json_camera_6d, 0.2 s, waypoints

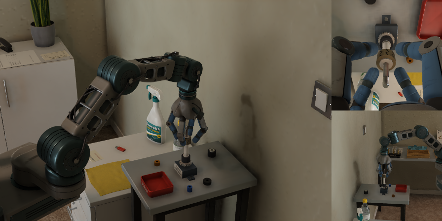R 73 93 1676, -1 88 47, -93 -18 32, 45, tips 0 -32 157, 32 0 157, 0 32 157, -32 0 157. Base. Camera 1028, 1 -88 -47
{"arm": {"position": [0.073, 0.093, 1.676], "rotation": [-0.362, 0.440, -0.822, -0.932, -0.177, 0.317], "gripper": 0.045, "thumb": [0.000, -0.032, 0.157], "index": [0.032, 0.000, 0.157], "middle": [0.000, 0.032, 0.157], "ring": [-0.032, 0.000, 0.157]}, "base": [0.000, 0.000, 0.000]}

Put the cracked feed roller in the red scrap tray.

{"arm": {"position": [0.073, 0.093, 1.676], "rotation": [-0.362, 0.441, -0.821, -0.932, -0.176, 0.317], "gripper": 0.023, "thumb": [0.000, -0.021, 0.157], "index": [0.021, 0.000, 0.157], "middle": [0.000, 0.021, 0.157], "ring": [-0.021, 0.000, 0.157]}, "base": [0.000, 0.000, 0.000]}
